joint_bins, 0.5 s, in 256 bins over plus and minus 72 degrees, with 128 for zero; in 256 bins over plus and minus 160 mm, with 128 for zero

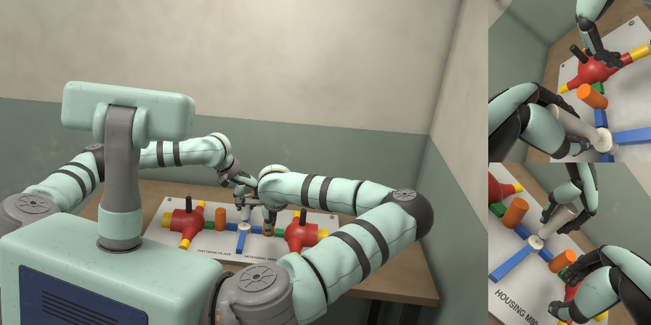R joints 103 62 -85 119 83 -76 97, 516 -95 105, 0 0 -100, 97 25 0, 31, tips 13 17 104, 18 61 106, 3 61 105. L joints 89 39 -63 87 93 -75 44, 587 -3 100, -1 2 -100, -71 70 2, 20, tips 13 -19 105, 18 -53 106, 3 -51 106. Torso joints 194. Base. Camera -382 -383 760, 83 33 -45, 39 -92 4

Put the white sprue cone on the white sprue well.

128 128 128 128 128 128 128 101 128 128 128 128 128 128 128 128 128 125 128 127 130 122 131 129 16 128 128 128 128 128 128 128 128 128 128 128 128 128
